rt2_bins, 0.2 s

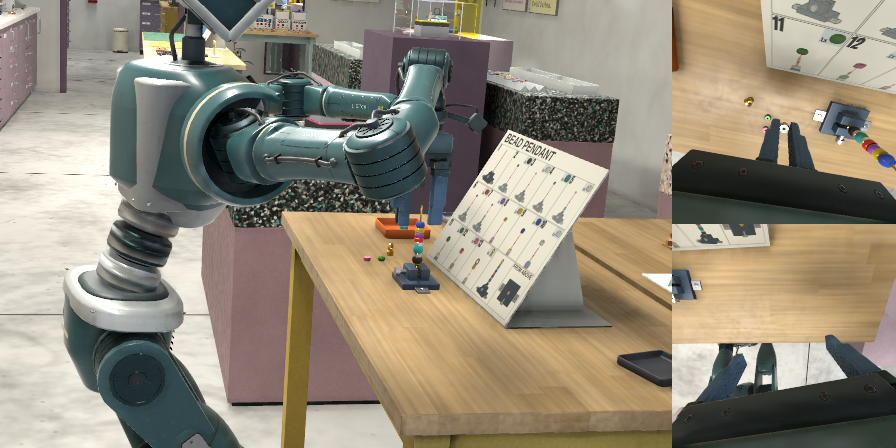R 297 -301 1054, 0 -1 -100, 0 -100 1, 110. L 475 72 943, 0 -1 -100, -22 -98 0, 13. Base. Camera -439 -1637 1383, 40 89 -23, 92 -40 6

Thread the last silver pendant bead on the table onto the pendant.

0 128 128 128 128 128 128 0 124 109 158 128 128 128 235 128 128 128
